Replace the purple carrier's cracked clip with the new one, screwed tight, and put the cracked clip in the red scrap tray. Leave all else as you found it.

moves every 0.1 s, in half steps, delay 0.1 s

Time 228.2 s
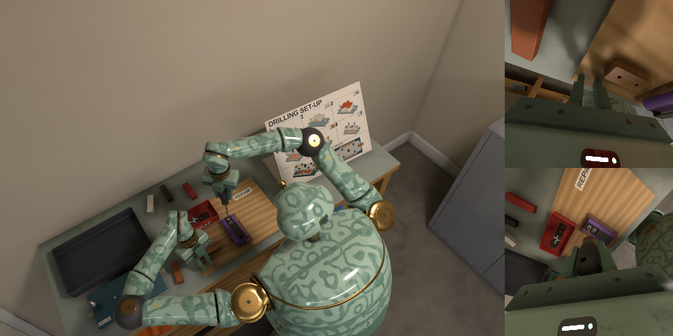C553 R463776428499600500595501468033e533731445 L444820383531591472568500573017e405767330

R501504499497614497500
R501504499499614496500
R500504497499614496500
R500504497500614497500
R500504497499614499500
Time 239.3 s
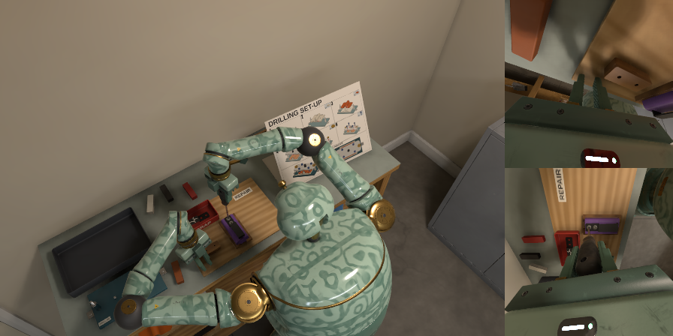C553 R463777428499600500566501425033e533731445 L444820383531591472568500573017e405766330

R500504497500592497500
R500504497500590497500
R501504499499590499500
R501504499499590499500
R499504499499590499500
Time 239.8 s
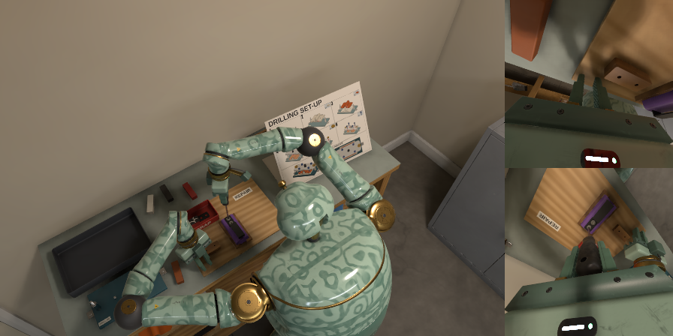C553 R463777428499600500487500401033e533731445 L444820383531591472568500573017e405766330

R499504499497590497500
R499504499499590499500
R500504497499590499500e496506504
R499504499499590499500
R499504499499590499500
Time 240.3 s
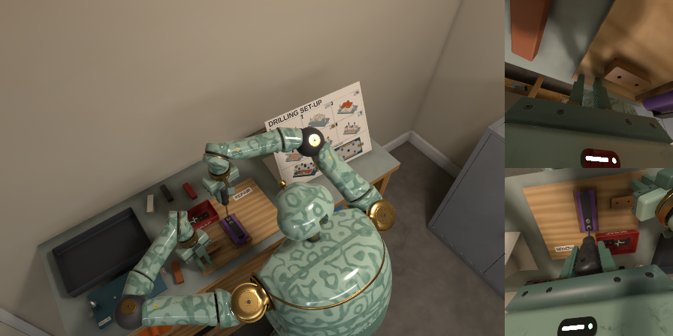C553 R463777428499600500417499444033e533731445 L444820383531591472568500573018e405766330

R499504499497592497500
R499504499499590499500
R499504499499590499500
R497504500499590499500
R497504500497586497500
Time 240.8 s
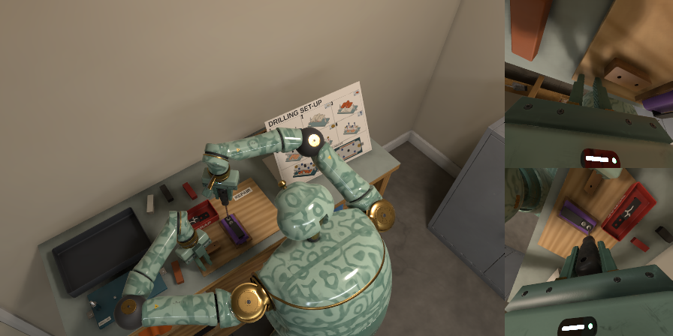C553 R463777428499600500403499524033e533731445 L444820383531591472568500573018e405766330

R500500500500498500500 L500500500
hold
hold
hold
hold
R500502500500514500500 L500502500
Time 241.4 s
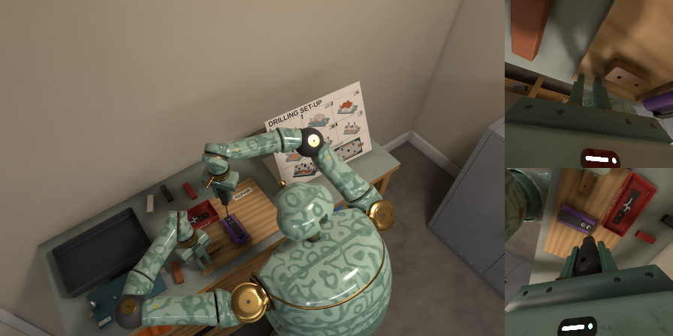C553 R462777428499600500405499531033e532731445 L444820383531591472568500573018e405766330

R500504500500530500500 L500504500
R500504500500536500500
R500504500500536500500
R499504501499534499500
R499504501499534499500
